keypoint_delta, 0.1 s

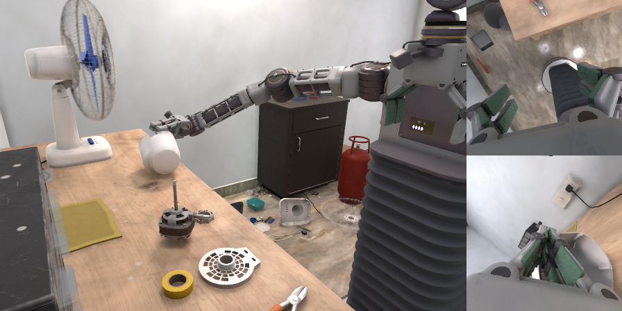R -278 340 1161, -48 -20 -85, -39 92 1, 2. L 332 167 551, 1 100 0, -51 0 86, 112. Camera 490, 0 36 93, 100 0 0

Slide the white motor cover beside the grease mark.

R500481480516514488516504490 L500500499499500501499501501
